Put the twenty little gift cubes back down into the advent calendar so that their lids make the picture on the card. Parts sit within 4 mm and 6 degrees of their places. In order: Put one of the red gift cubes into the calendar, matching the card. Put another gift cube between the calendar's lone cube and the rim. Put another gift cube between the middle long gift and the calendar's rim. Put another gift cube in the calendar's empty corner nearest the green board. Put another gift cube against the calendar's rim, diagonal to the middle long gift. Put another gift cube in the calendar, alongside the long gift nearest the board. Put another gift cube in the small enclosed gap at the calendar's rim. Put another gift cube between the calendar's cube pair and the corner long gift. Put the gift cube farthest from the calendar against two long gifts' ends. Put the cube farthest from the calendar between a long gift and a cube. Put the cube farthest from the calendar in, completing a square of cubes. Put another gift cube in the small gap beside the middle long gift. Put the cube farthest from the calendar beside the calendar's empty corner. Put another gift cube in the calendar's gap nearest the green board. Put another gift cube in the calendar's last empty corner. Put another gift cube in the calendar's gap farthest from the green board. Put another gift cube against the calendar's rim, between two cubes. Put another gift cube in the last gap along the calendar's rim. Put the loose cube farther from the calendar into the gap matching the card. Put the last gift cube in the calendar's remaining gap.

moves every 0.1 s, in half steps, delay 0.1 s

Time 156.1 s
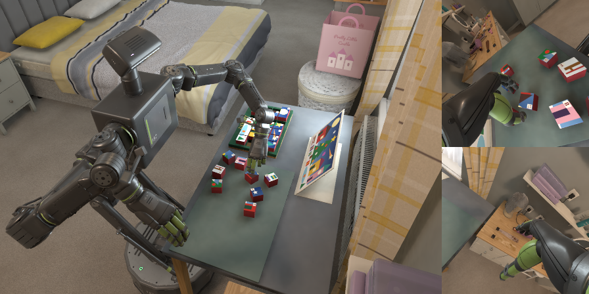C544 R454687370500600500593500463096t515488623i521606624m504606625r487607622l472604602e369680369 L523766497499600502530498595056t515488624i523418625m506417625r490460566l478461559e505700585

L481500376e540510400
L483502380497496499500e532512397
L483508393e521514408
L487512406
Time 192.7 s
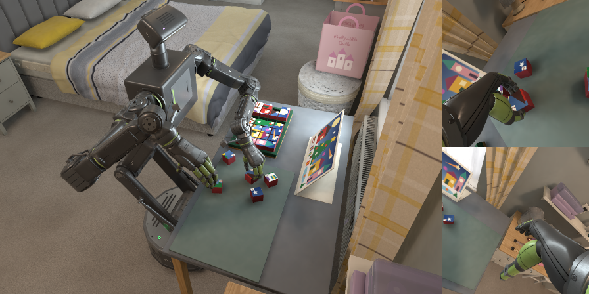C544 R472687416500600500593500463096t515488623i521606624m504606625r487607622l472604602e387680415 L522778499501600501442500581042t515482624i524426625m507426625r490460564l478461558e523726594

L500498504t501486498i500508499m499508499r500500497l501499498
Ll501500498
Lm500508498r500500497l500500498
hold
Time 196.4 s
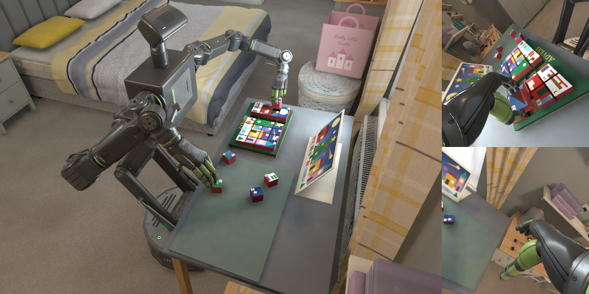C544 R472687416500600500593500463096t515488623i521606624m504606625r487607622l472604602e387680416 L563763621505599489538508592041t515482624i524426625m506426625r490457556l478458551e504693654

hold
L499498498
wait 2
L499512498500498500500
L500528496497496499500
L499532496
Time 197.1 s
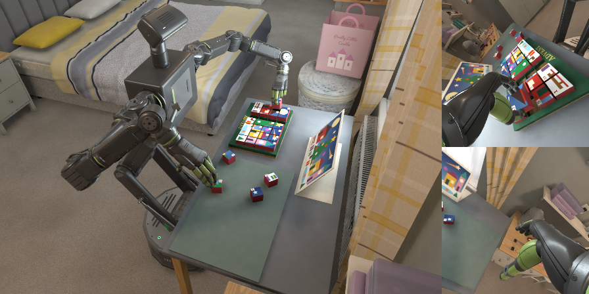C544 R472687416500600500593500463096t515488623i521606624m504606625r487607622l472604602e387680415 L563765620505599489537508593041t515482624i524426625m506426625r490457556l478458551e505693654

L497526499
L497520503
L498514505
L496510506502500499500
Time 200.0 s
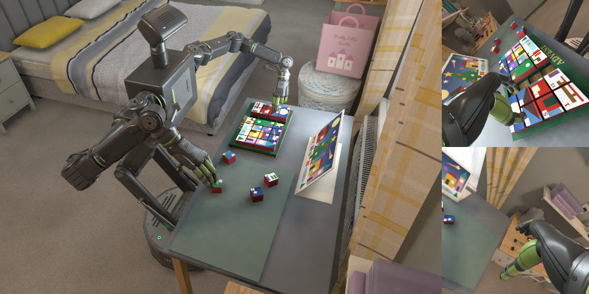C544 R472687416500600500593500463096t515488623i521606624m504606625r487607622l472604602e387680415 L562767609500600500530500595055t515488624i523419625m506418626r490459563l479461557e506694652

L480494379500478500500r500500502l500500502
L478496373500478500500
L477498371500478500500r500501501
L479498371498476501500r500501501
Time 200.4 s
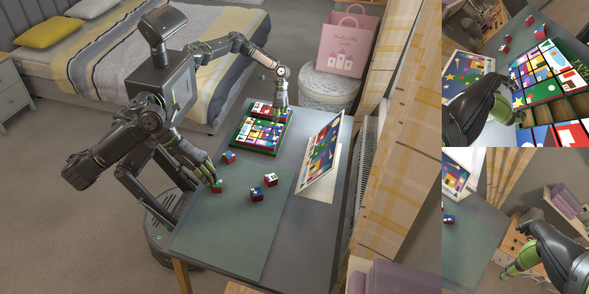C544 R472687416500600500593500463096t515488623i521606624m504606625r487607622l472604602e387680415 L557766583501600501515499599055t515488624i523418625m506418626r490459565l478461559e508694651

L480498373498476501500e538508461
L478498375499476498500
L478498375499478498500
L478498373498478501500
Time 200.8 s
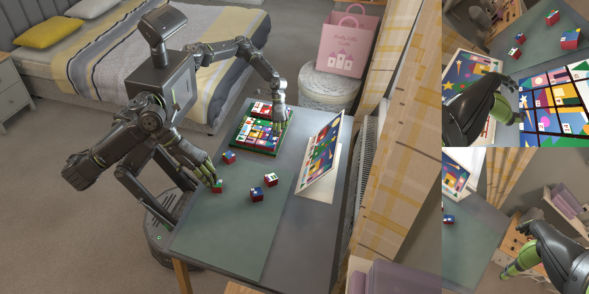C544 R472687416500600500593500463096t515488623i521606624m504606625r487607622l472604602e387680415 L553766555501600501498499600055t515488624i523418625m506418626r490460566l478461560e516696642

L478498375498476501500
L478496373500476500500
L478498373500476500500e543516403
L478500375499476498500
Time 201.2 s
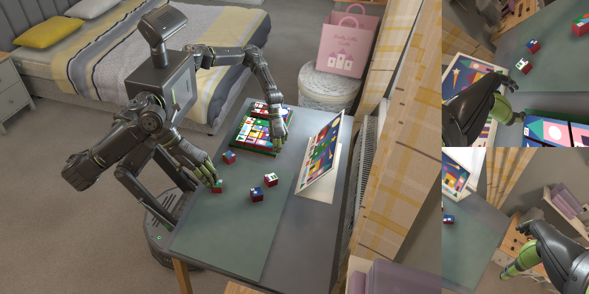C544 R472687416500600500593500463096t515488623i521606624m504606625r487607622l472604602e387680415 L548766527500600501481499598055t515488624i523418625m506418626r490460566l478461560e526700625

L480502379499476498500
L482508389500478500500
L484512405500482500500
L489516433499486498500
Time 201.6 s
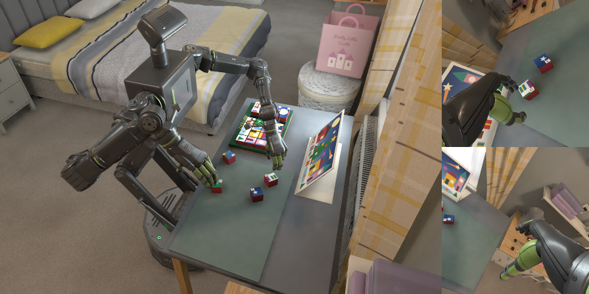C544 R472687416500600500593500463096t515488623i521606624m504606625r487607622l472604602e387680416 L544767502500600501466499594055t515488624i523418625m506418626r490460566l478461560e532705602

L494512457497490499500
L497506482
hold
hold
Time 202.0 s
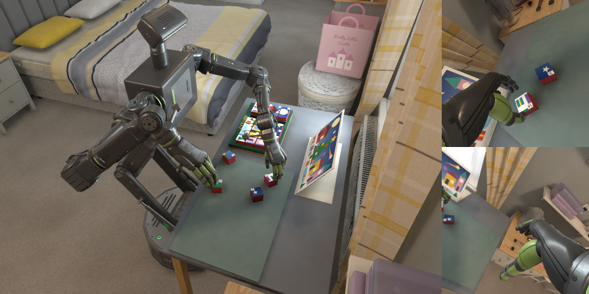C544 R472687416500600500593500463096t515488623i521606624m504606625r487607622l472604602e387680415 L543770493501600501461500592055t515488624i523418625m506418626r490460566l478461560e532710591

L499498503
hold
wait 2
L500498504
hold
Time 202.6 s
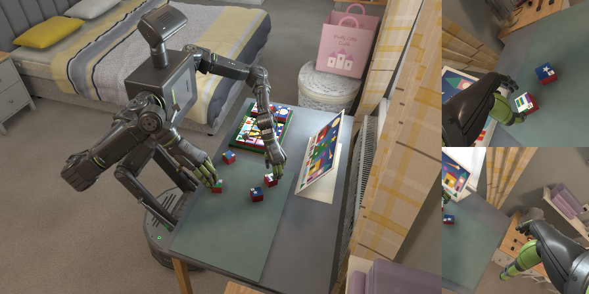C544 R472687416500600500593500463096t515488623i521606624m504606625r487607622l472604602e387680415 L543770493501600500461500592055t515488624i523418625m506418626r490460566l478461560e532710592

hold
hold
L499512503e500500496
L500526504
L499532503500498500500
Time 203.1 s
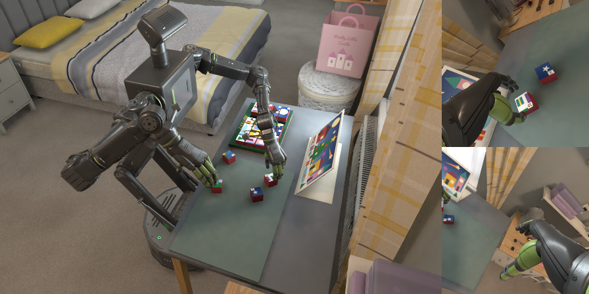C544 R472687416500600500593500463096t515488623i521606624m504606625r487607622l472604602e387680415 L543771494501600500461500592055t515488624i523418625m506418626r490460566l478461560e532710592

L499532503t500495500i500505500m500505500
L499524503
L499514503t500495500i500505500m500505500
Lt500496500i500505500m500506500
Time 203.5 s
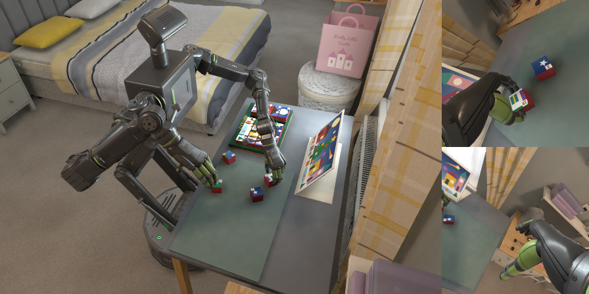C544 R472687416500600500593500463096t515488623i521606624m504606625r487607622l472604602e387680415 L543778494501600501460499592048t515485624i523422625m506421626r490460566l478461560e530713591

Lt500496500i500505500m500506500
Lt500501500i501500500m500503500
Lt501495499i500501500m500502499
L499496503t501488498i500504499m500504498r500500497l501500497
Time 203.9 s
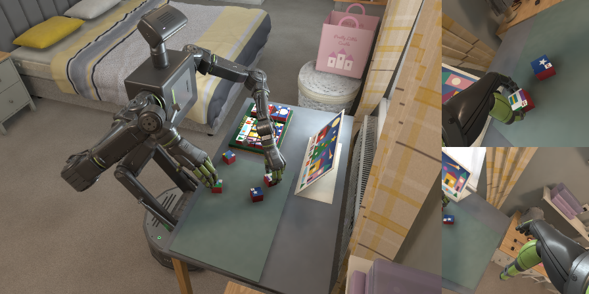C544 R472687416500600500593500463096t515488623i521606624m504606625r487607622l472604602e387680415 L543778494501600501460500592043t515484625i524426625m506426626r490460566l478461560e530713591

L499482503t501484498i499507499m500506498
L499466503r500500497
L499448503t501485498i499508499m499508498r500500497l501500498
L498440505500502500500l501500498
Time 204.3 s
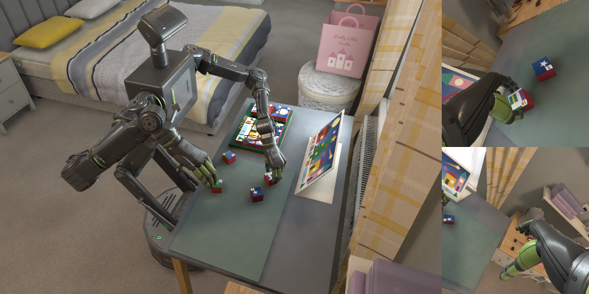C544 R472687416500600500593500463096t515488623i521606624m504606625r487607622l472604602e387680415 L543775494501600501460500592041t515481624i524426625m507426625r491460563l479461557e531712591

L498444516500510500500r500500497l500500498
L495456532501520502500r500500497l500500498
L493470559499534503500e506464558
L492482583499548503500t500485497r499499498l500499498
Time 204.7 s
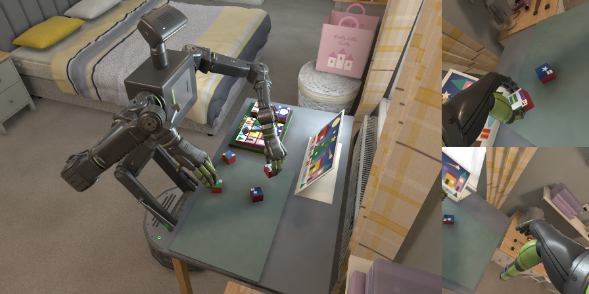C544 R472687416500600500593500463096t515488623i521606624m504606625r487607622l472604602e387680415 L542764497501600501467499594041t515482625i523426625m506426625r491460560l479461554e533706596

L491490602499558503500
L488496610497564503500
L489498612497568503500r500499499l500499499
L489498614497570503500
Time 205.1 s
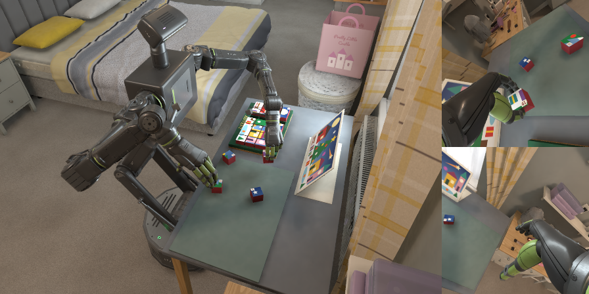C544 R472687416500600500593500463096t515488623i521606624m504606625r487607622l472604602e387680415 L541762517499600500506500600041t514482624i523426625m506426625r490460558l479460552e531700614

L488498617496572506500
L486500617496572506500r500499499l500499499
L486500615495570504500
L486500617494570502500e484488534
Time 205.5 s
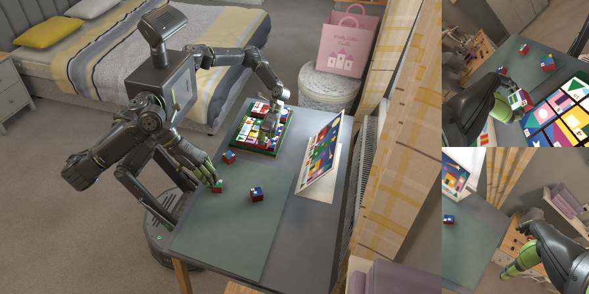C544 R472687416500600500593500463096t515488623i521606624m504606625r487607622l472604602e387680415 L538762541496600498555503584041t514482624i523426625m506426625r490459557l478459551e525701627

L487500619496572501500r499498499
L489500618496570501500
L488502617497570503500
L488502617494570502500
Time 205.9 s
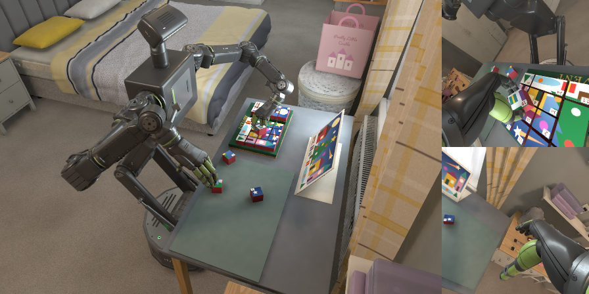C544 R472687416500600500593500463096t515488623i521606624m504606625r487607622l472604602e387680415 L536762565494600496589507545041t514482624i523426625m506426625r490457556l478458551e522699634

L486502617494570502500
L486502617496570501500
L489504608496564501500
L489508592496556500500e479484528
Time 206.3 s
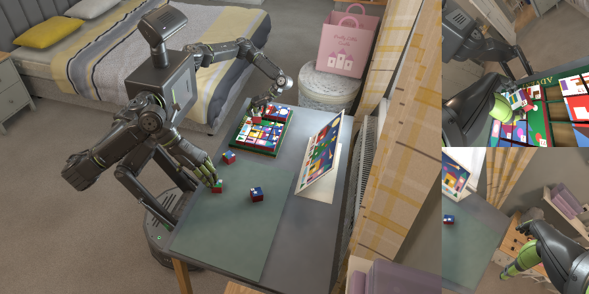C544 R472687416500600500593500463096t515488623i521606624m504606625r487607622l472604602e387680415 L534762590491599495600509496041t514482624i523426625m506426625r489457556l478458551e517697641

L491510570497542499500
L495506547498528501500
L497504525501514502500
hold
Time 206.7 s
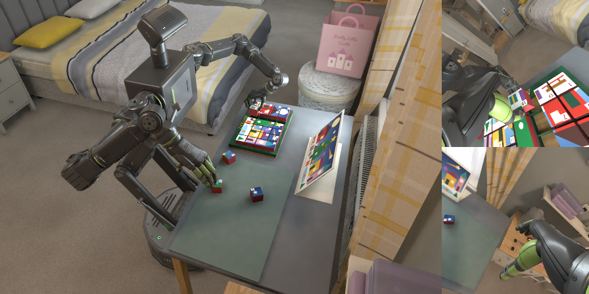C544 R472687416500600500593500463096t515488623i521606624m504606625r487607622l472604602e387680415 L532764605489599495593508464041t514482624i523426625m506426625r489457556l478458551e513695646

L499500503
hold
L498500501
L497510499504500499500
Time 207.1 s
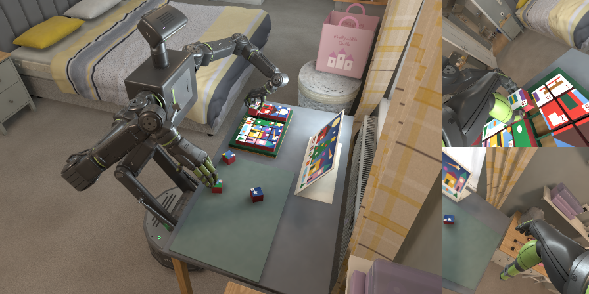C544 R472687416500600500593500463096t515488623i521606624m504606625r487607622l472604602e387680415 L532764606488599496592509463041t514482624i523426625m506426625r489457556l478458551e513695646

L495524498505498496500
L495530498
L497528499502500499500
L501520502
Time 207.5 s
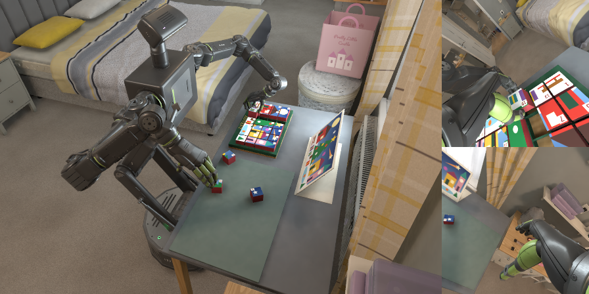C544 R472687416500600500593500463096t515488623i521606624m504606625r487607622l472604602e387680415 L531769606490599498593508464041t514482624i523426625m506426625r489457556l478458551e513696645

L503514503
L506510504
L505508502
L498508501503500492500
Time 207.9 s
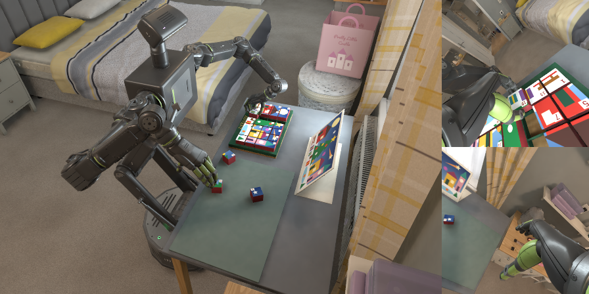C544 R472687416500600500593500463096t515488623i521606624m504606625r487607622l472604602e387680415 L532772606490599498593509463041t514482624i523426625m506426625r489457556l478458551e514698644

L493506498506500487500
L490504497507500484500
L490502497505500485500
L493500498503500490500
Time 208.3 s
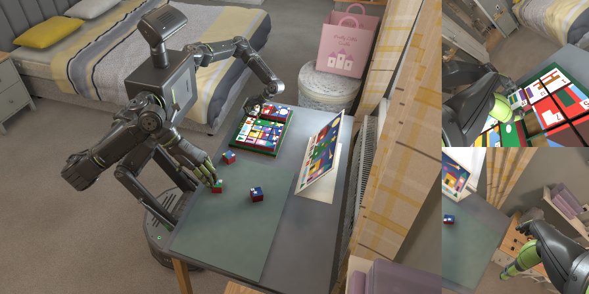C544 R472687416500600500593500463096t515488623i521606624m504606625r487607622l472604602e387680415 L531774606499600502593502463041t514481624i523426625m506426625r489457556l478458551e513698645

hold
hold
L498508501
L498514501
